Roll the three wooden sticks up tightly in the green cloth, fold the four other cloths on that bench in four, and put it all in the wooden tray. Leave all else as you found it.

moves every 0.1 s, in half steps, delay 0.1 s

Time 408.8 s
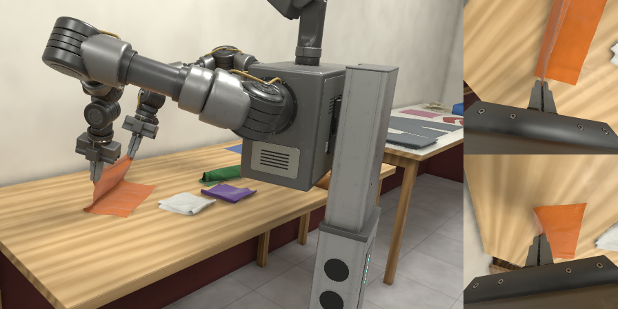C516 R426613602470591473595528487002e503531641 L415612540480595524596524487002e427517469

R528518496503500513500 L530518497503500515500e500502516
R528520496503500513500 L530520495501500515500
R526522496503500515500 L528522496501500515500
R525524498501500515500 L526524496503500515500
R523526499501502513500 L524526496503500515500
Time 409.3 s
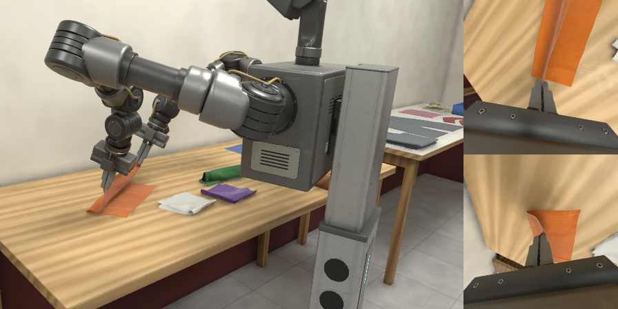C516 R432618601460588475591538487002e509534649 L422617539469591526593535487002e427518473

R523526497501502513500 L524526496501500515500e494532525
R521526497503500513500 L521528497501500515500e493544527
R523526497503500511500 L521528497501500515500
R521528499503502511500 L521528497501500513500
R521528499504502509500 L521528497501500513500
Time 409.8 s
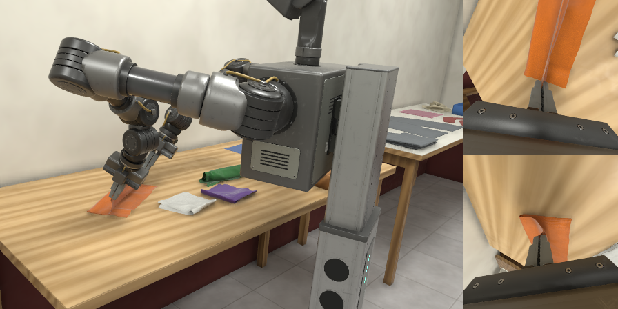C516 R438625600450583477586549487002e515542655 L428625539457586527587548487002e426527482

R521528499506504508500 L521530497500500510500
R519528498506504508500 L520530495498500510500e504538542
R517528496507504506500 L518528494498498508500e506534543
R517526498505502505500 L517528496498498508500
R515520497505502503500 L513522497
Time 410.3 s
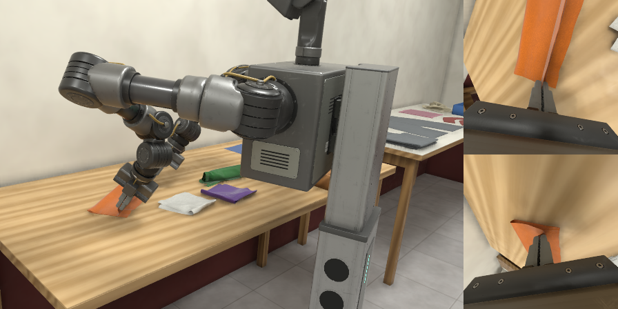C516 R442631599445581481583554487002e517547656 L432631538451583527583554488002e426534490

R512518501503502503500 L511518498499500504500
R506512499503502503500 L507512498
R504508501 L505508497500500502500
R502502500
hold
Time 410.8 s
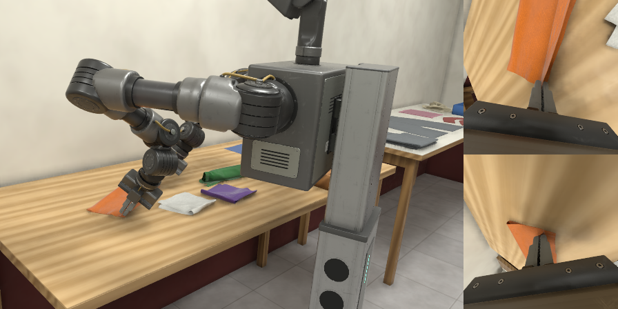C516 R444635599443580484582556488002e517550657 L435635538448582526582556487002e428538497

hold
R500500502500500500516 L500500498500498502516
hold
R500500500 L500500500500500500500
hold
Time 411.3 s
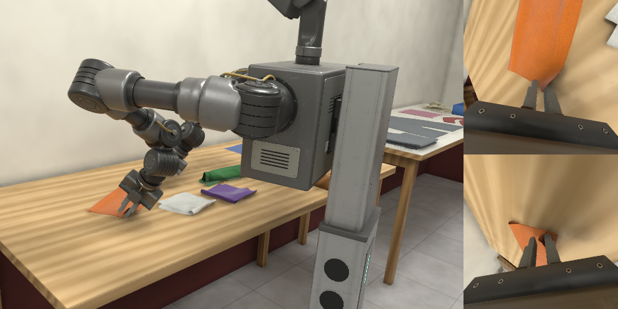C516 R444634600442580484582556488017e518550657 L435635537448581526582557488018e428538498

R500502498 L500498500
R500500498500500498500
R502498499 L501496502
R502496499 L502494500
R504490499 L502488499
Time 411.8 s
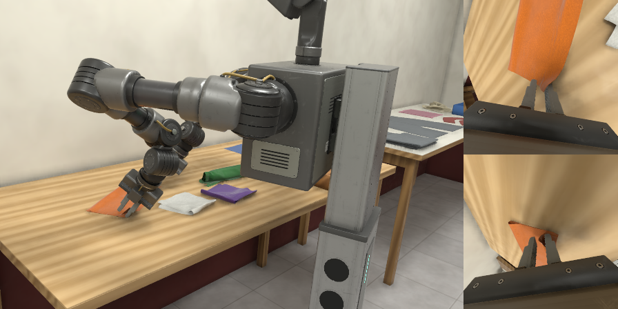C516 R444634600443581484582556488018e517550657 L435634538448581526582556488018e428538498

R506482501e501482502 L503482497
R506480501e500476502 L505480497499500498500
R506482501499500496500e499478504 L507482498499500496500
R504480499496498491504e498478500 L504480499500500490504
R505472497492496484500 L506472499500500484500
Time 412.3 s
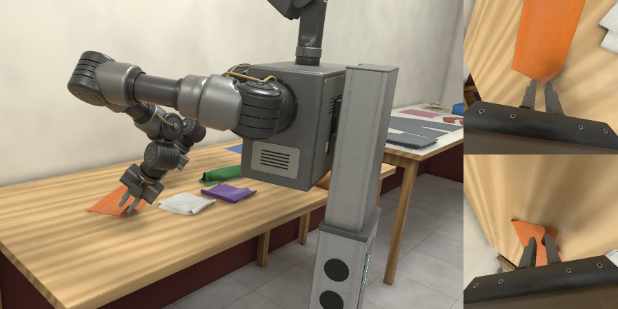C516 R446630600444581484583554487018e518546657 L436630537450583526583554487018e428534498

R509464496491498479505 L504464499499502477509
R512460493490504475500 L501458502498506473500
R510466494491506479500 L497466505497508477500
R505482497 L497480503499506487500
R502496499497500495500
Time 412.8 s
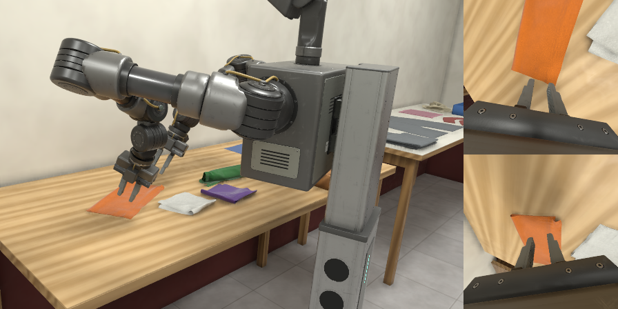C516 R448622599458588477591539483026e516537656 L436622537467591526591538484027e426526481

L501500502
R500500500500500500500
R500498500
R500498498500502500503 L498498500500502500500
R503492495498510493500 L488492507498510493500
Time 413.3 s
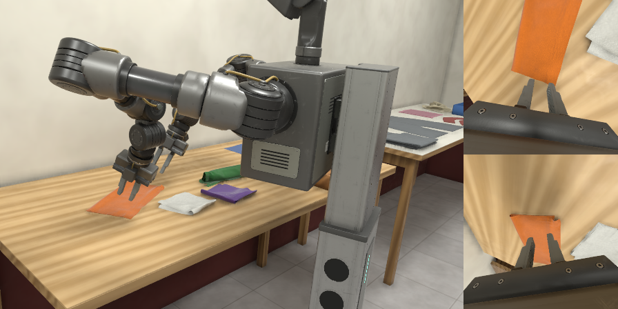C516 R448622599459588477591538482026e516537656 L436622538467591526591538483027e425526479

R509484490495518486500 L475486517495520488503
R509480488494524484500 L465484518493526486500
R510484486494526484500 L463486518493528486504
R508488485496528485500 L462486522493528486500e501492486
R508488485496528485504 L461488523493528486500e502488499
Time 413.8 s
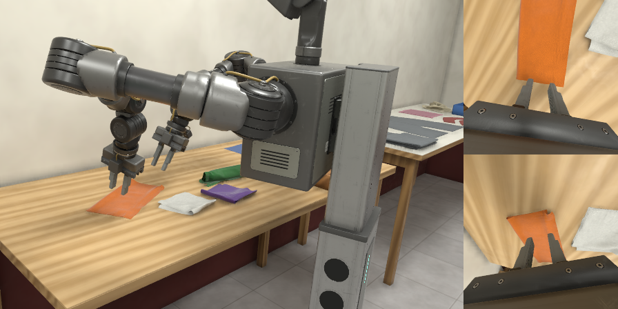C516 R450618596465592480590526465029e514534653 L429619541482595526589527464031e425525472

R509488488495528486500 L462488522495528488500
R509488488495528486500e486482482 L462486522495528488503
R509488488495528486500 L462486520493528488500
R508488485495528486503 L462488522493528488500
R508488485497530487500 L462490522493528488500
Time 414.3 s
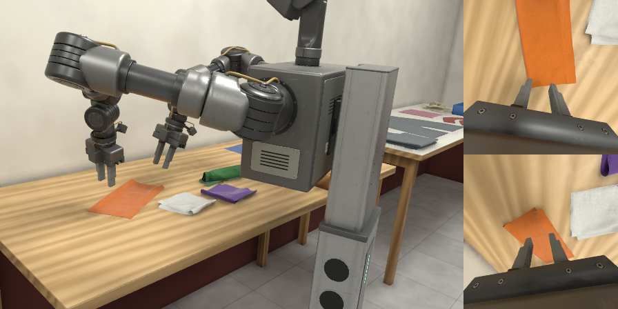C516 R452615592473595484579513440036e509530648 L418615548501597522579513440034e426523476

R509490488497528485500 L462490522495528488503
R509490488495526486500 L464488520495526488500
R507490489495524488500 L469488517494524490500
R506490491496520491500 L475490517496520493500
R506492491498516491500 L480492514496516493500
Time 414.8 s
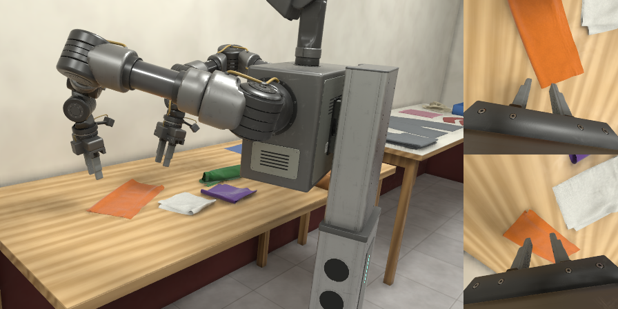C516 R454613590480597486565502424036e506528644 L410612552515598516564503424037e428522489

R504496493499510494500 L485496509497510495500
R501498496499506496500 L491498504499506498500
R500498498
R500498498500502500500
hold
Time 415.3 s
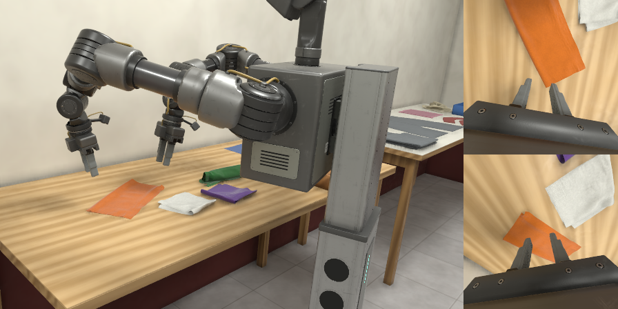C516 R454612589482597486560500420036e505527643 L408612554518597514560500420037e429522494

hold
hold
R499502498500502500500 L501500504500504500500
R498502493500506500503 L502502509500508500500
R495504486500514500500 L503504515500514500500
R493506480500522500500 L504506519500520500500
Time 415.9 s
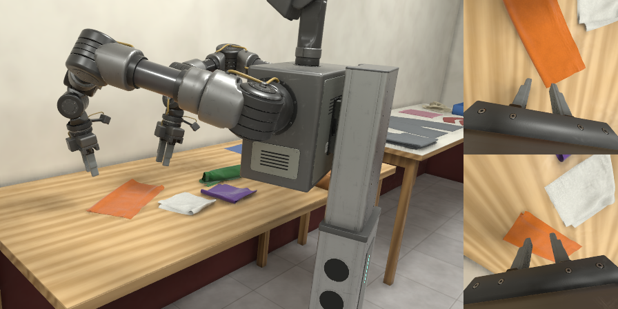C516 R454612588482597487558500418036e504528641 L408612555518597513557500418037e430522497

R490510475500526500500 L505508528500526500500
R488510472500530500500 L507510531500530500503
R487510470500532500500e476504465 L508510535500532500500
R487510470500532500500e476502463 L508510533500532502500
R489510470500532500500 L506510532500532502500e523522557
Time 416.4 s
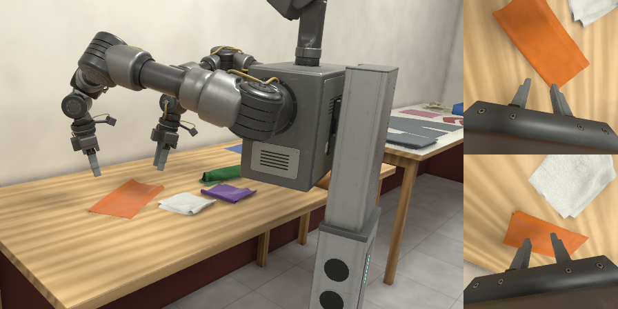C516 R451614581479597492536500407039e498530633 L409614562521597508536500407040e435524510

R489512470500532500500 L507512531500532500500
R487514470500532500500 L509514531500532500500
R484518473500532500500 L512518528500532502500
R483522477500532498500 L517524525500532502500e523524543
R482528479500532498500 L518530519500530502500e520528536
